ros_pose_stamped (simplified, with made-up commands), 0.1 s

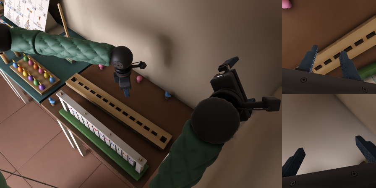R 705 -356 498, 95 -1 -32, -21 -77 -61, 110. L 694 35 124, 6 -7 -100, -70 -71 1, 48. Camera 257 -351 919, 47 33 -82, 63 -78 5
right_pose: {position: {x: 0.7051, y: -0.3563, z: 0.4985}, orientation: {x: -0.761, y: 0.281, z: -0.551, w: 0.195}}
right_gripper: {position: 0.1100}
left_pose: {position: {x: 0.6940, y: 0.0345, z: 0.1242}, orientation: {x: 0.924, y: -0.380, z: 0.040, w: 0.021}}
left_gripper: {position: 0.0481}

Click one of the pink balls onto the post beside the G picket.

right_pose: {position: {x: 0.7050, y: -0.3562, z: 0.4987}, orientation: {x: -0.761, y: 0.280, z: -0.551, w: 0.195}}
left_pose: {position: {x: 0.7422, y: 0.0484, z: 0.1099}, orientation: {x: 0.960, y: -0.272, z: 0.054, w: 0.018}}
